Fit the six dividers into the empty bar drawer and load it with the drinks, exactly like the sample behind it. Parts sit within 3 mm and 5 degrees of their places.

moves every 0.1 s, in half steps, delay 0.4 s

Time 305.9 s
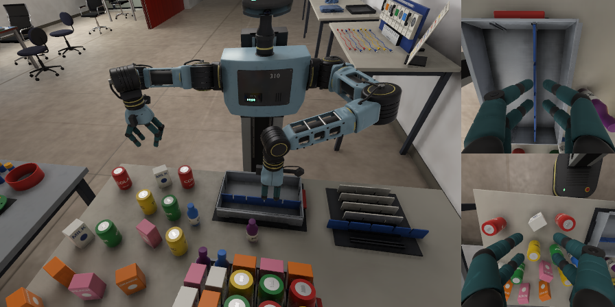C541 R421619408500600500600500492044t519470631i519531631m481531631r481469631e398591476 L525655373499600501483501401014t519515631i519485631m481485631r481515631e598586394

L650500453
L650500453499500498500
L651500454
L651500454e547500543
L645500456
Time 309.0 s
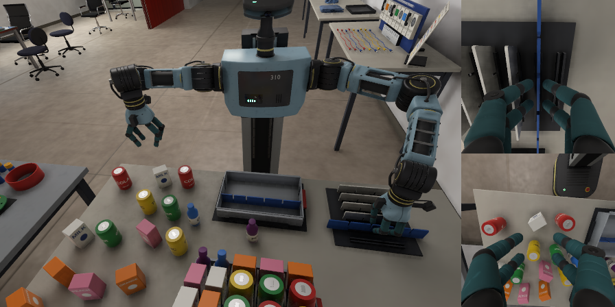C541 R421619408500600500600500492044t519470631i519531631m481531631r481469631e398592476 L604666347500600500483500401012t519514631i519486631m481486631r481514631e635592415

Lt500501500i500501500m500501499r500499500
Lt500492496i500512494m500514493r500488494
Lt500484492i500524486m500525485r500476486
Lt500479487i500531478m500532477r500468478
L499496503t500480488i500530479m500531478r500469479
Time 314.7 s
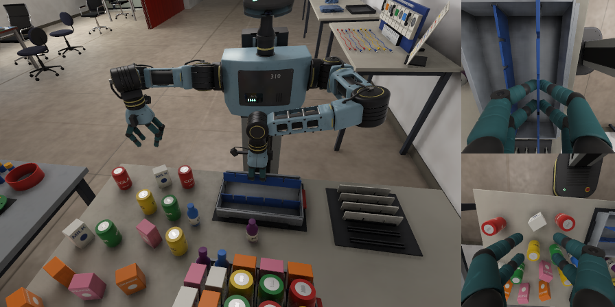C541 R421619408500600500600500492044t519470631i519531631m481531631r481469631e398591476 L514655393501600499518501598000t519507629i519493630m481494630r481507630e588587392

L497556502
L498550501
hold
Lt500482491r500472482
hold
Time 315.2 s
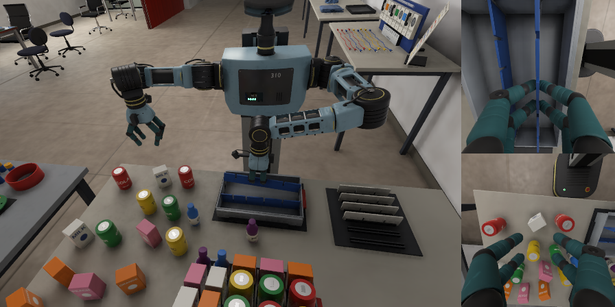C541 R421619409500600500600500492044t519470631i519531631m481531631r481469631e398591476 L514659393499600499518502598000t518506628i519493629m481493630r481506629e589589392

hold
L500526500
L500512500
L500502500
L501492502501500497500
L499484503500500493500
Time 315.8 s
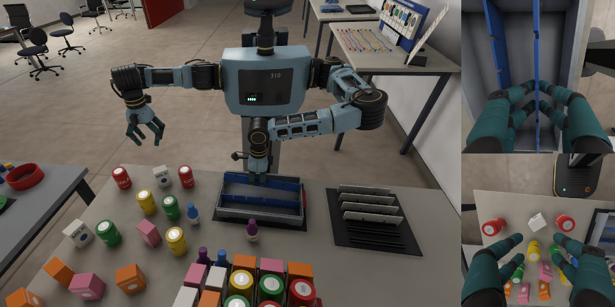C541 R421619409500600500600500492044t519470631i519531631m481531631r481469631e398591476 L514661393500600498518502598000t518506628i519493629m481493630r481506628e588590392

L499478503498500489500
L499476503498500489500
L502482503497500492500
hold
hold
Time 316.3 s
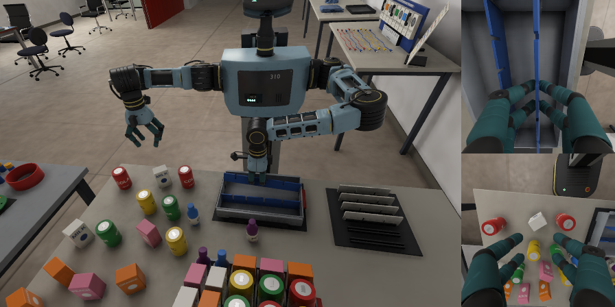C541 R420620408500600500600500492044t519470631i519531631m481531631r481469631e398591476 L514659393503600499518500598000t518506629i519492630m481493630r481506629e588590392

hold
hold
hold
L502500503497500499500
L505502504496502500500
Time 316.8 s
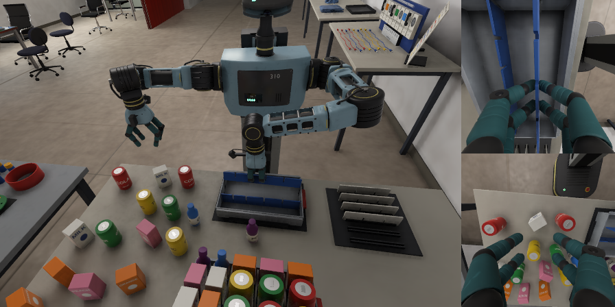C541 R421619408500600500600500492044t519470631i519531631m481531631r481469631e398591476 L514657393507600498518501598000t518506629i519492630m481493630r481506629e585587392

hold
L504504502
L504506502497500499500
L504508502
L504510502499500498500
L503510501499500498500
L503508501
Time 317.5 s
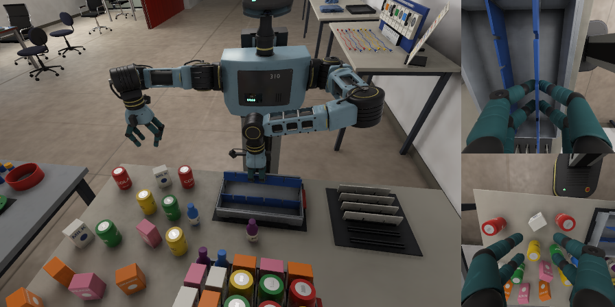C541 R421619408500600500600500492044t519470631i519531631m481531631r481469631e398591476 L514657394507600496518503598000t518506629i519492630m481493630r481506629e585587392

hold
L503502501500500500500
hold
hold
hold
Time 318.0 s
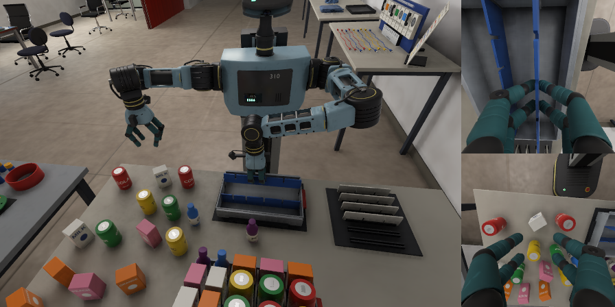C541 R420619408500600500600500492044t519470631i519531631m481531631r481469631e398591476 L514659394508600495518503598000t518506629i519492630m481493630r481506629e584588392

L502510503499500498500
L502520503
L501534502501500497500
L501540502
L501540502
L501534502
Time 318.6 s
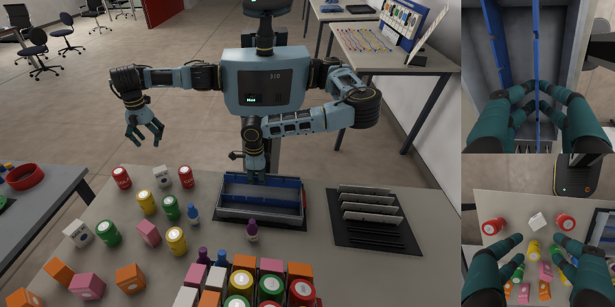C541 R421619408500600500600500492044t519470631i519531631m481531631r481469631e398591476 L514659393509600495518503598000t518506629i519492630m481493630r481506629e584588392

L502524503
L501514502
L501506502
hold
hold
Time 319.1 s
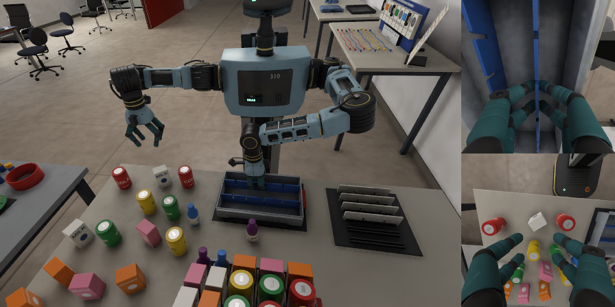C541 R421619408500600500600500492044t519470631i519531631m481531631r481469631e398591476 L514667394510599495518503598000t518506629i519492630m481493630r481506629e582592392

hold
L501504502t500491495i500517491m500517491r500485492
Lt501500500i500499500m500499500r500500501
Lt500502500i500498500m500498500r500502500
Lt500504500i500497500m500497500r500504500
hold
Lt500502500
Li500499500m500499500r500500499
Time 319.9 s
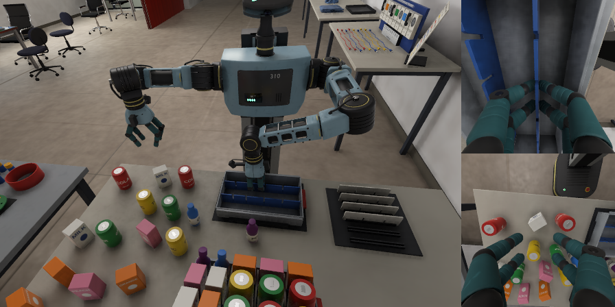C541 R421619408500600500600500492044t519470631i519531631m481531631r481469631e398591476 L514668394510599495518503598000t518507629i519491630m481492630r481507629e582592392

L502500503497500499500r500499500
L502490503
L502474503t500502501
L508446502
L519420500t500502501i500498500m500498500r500502501
L551418498501500502500t500503501m500497500r500504501
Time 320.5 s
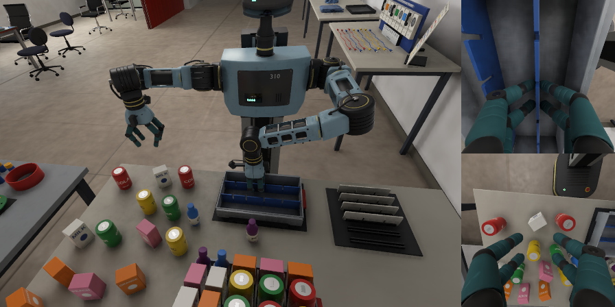C541 R421619408500600500600500492044t519470631i519531631m481531631r481469631e398591476 L513669393510599496518503598005t518509629i519488630m481489630r481510629e582593392

L594442494502500503500t500503501r500504501e600462511
L632470491i500498501r500503501
L653490486502498503500r500502501
L660498487504498502500t500501501
L660500487504498502500
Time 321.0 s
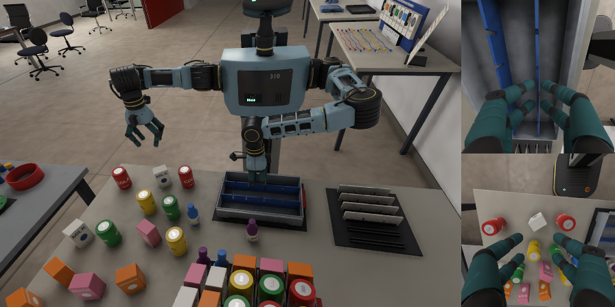C541 R420620408500600500600500492044t519470631i519531631m481531631r481469631e398591476 L516658393510599494518504598009t518512630i519487630m481487631r481511630e586587392

L660500489504500502500
L660500489504500502500r500501500
L660500489504500502500m500499501
L662500488504500502500
L662500488502498503500
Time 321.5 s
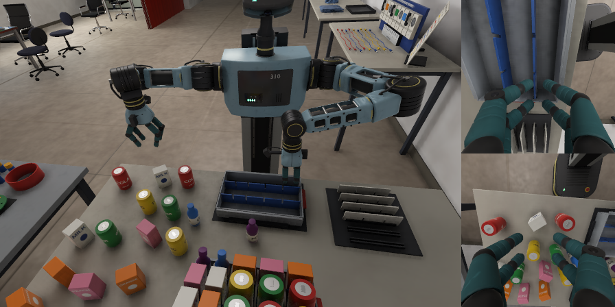C541 R421619408500600500600500492045t519470631i519531631m481531631r481469631e398591476 L545654390506600496518503598014t518515631i519485631m481486631r481514631e617584401

L660500487502498503500
L654502488502498503500
L645502489
L622506493503500501500
L589512495
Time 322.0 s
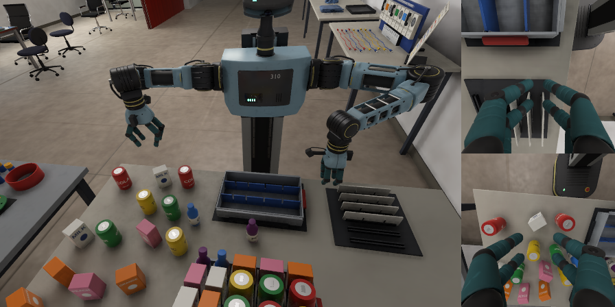C541 R421619408500600500600500492045t519470631i519531631m481531631r481469631e398591476 L578654387502600498518502598014t518515631i519485631m481485631r481515631e643588425

L556516497
L528512499
hold
hold
hold
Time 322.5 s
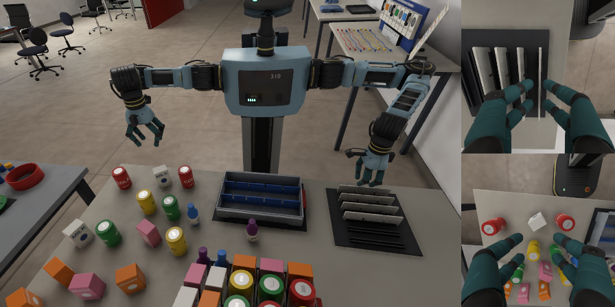C541 R421619408500600500600500492045t519470631i519531631m481531631r481469631e398591476 L605655385499600500517501599014t518515631i519485631m481485631r481515631e651592446

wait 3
L498500501
hold
hold
L499498503
hold
hold
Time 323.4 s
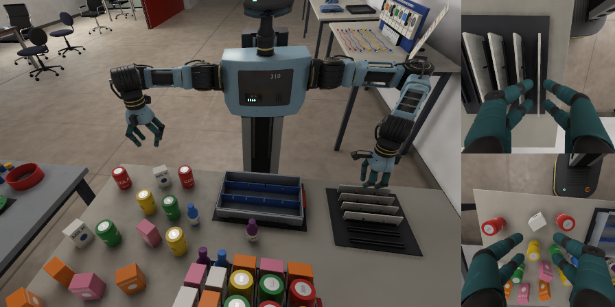C541 R421619408500600500600500492045t519470631i519531631m481531631r481469631e398591476 L609657385500600500517500599014t518515631i519485631m481485631r481515631e652592447

L501510502
L501522502
L501536502
L500542504
L501538502
L501528502
L501516502
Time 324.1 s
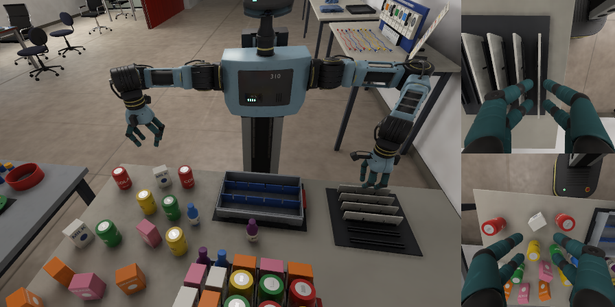C541 R421619408500600500600500492045t519470631i519531631m481531631r481469631e398591476 L609658385500600500517500599014t518515631i519485631m481485631r481515631e651593447

hold
hold
hold
Lt500494500i500505500m500506500r500495500
hold
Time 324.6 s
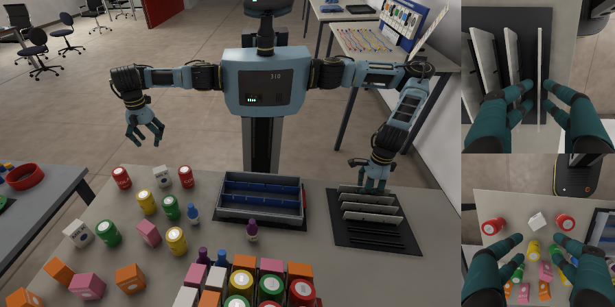C541 R421619408500600500600500492045t519470631i519531631m481531631r481469631e398591476 L609665385500600500517500599014t518515631i519485631m481485631r481515631e651593446

Lt500494500i500505500m500506500
Lt500494500i500505500m500506500r500495500
L499496503t500495500i500505500m500506500r500495500
L499480503t500499499i500501500m500501499r500495500
L497460502500498500500t500494497i500507497m500508496r500495498
L479430501500492500500t500485492i500520489m500521488r500483490
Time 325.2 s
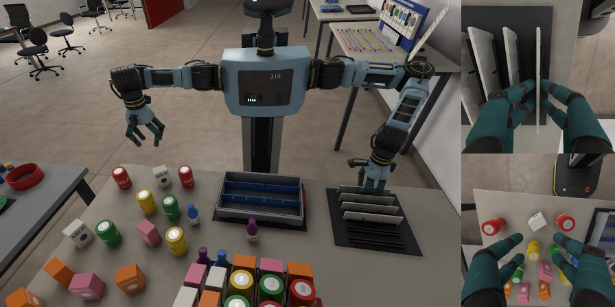C541 R421619408500600500600500492045t519470631i519531631m481531631r481469631e398591476 L609665385500600500517500599004t518509631i519489631m481490632r481511631e651593446

L454410503500482500500t500478488i500531481m500532480r500472482
L412422504502466499500t500477486i500534477m500534477r500469478e484476446
L375448505502452499500e470468410
L347476506502442499500e449462378
L338492507501438497500t500478487e437462369
